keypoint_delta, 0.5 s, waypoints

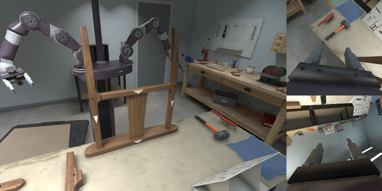R -590 294 680, 75 36 -55, 63 -13 77, 70. L 368 393 1319, 57 76 -30, -47 1 -88, 66. Base. Camera 1588, 1 43 90, 100 -3 0

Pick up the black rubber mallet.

R498501499 L498499499500501501500500501 B504542462
